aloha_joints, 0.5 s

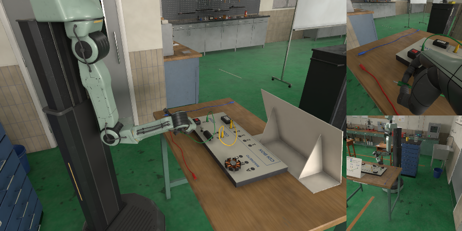R joints -17 -3 114 49 -101 -25, 326 270 39, -51 20 -84, 38 93 0, 0, tips 22 42 128, 26 65 131, 8 54 76, -14 51 68. Torso joints 680. Base. Camera 759 -650 700, -40 78 -48, 90 43 -5
[-0.302, -0.059, 1.991, 0.855, -1.767, -0.435, 0.00, 0.022, 0.042, 0.128, 0.026, 0.065, 0.131, 0.008, 0.054, 0.076, -0.014, 0.051, 0.068, 0.680, 0.000, 0.000, 0.000]

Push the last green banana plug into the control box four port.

[-0.304, -0.062, 2.052, 0.865, -1.782, -0.477, 0.00, 0.024, 0.052, 0.124, 0.026, 0.057, 0.126, 0.008, 0.054, 0.076, -0.014, 0.052, 0.067, 0.680, 0.000, 0.000, 0.000]
